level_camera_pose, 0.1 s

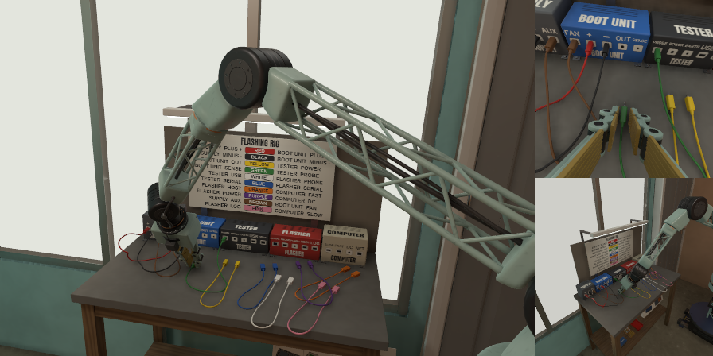R -227 665 1230, 13 82 55, 97 0 -24, 21. Camera 694, 1 28 96, 100 -4 0
R443666558513582555597500476021

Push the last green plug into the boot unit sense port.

R443666558513582555597500476000
